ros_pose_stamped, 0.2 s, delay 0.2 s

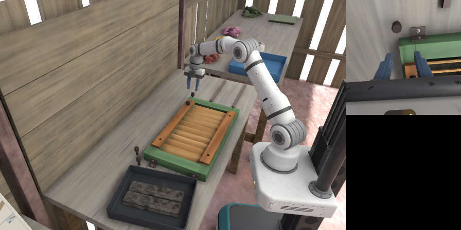R 484 -479 906, 4 16 -99, -95 33 1, 40. Base. Camera 447 955 1733, 9 -81 -58, -99 -12 2
pose: {position: {x: 0.4843, y: -0.4791, z: 0.9060}, orientation: {x: -0.578, y: 0.812, z: 0.053, w: 0.065}}
gripper: {position: 0.0404}
base: {forward: 0.0000, left: 0.0000, turn_left: 0.000}

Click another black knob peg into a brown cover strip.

pose: {position: {x: 0.4822, y: -0.5133, z: 0.8860}, orientation: {x: -0.580, y: 0.814, z: 0.005, w: 0.002}}
base: {forward: -0.0001, left: 0.0000, turn_left: 0.000}
